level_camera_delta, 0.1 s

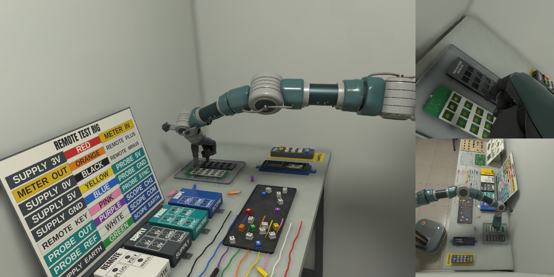R -67 500 1206, 1 100 1, 46 -1 89, 44, tips 15 6 125, 15 87 125, 6 44 75, -10 40 66, -22 39 59. Base. Camera 561, -3 32 95, 100 10 0

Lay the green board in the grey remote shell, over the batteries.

R498507500500493501499t500501500m500500500r500500500l500500500 B500500500
